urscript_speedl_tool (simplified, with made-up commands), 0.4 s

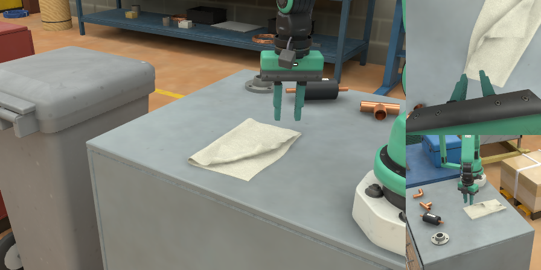R 162 339 804, 0 100 0, -100 0 6, 28. Camera 1310, -1 43 90, 100 1 0

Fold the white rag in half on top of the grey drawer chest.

speedl(in_tool([0.094, 0.151, -0.015, 0.00, 0.00, 1.26]), a=5)
rq_move(190)
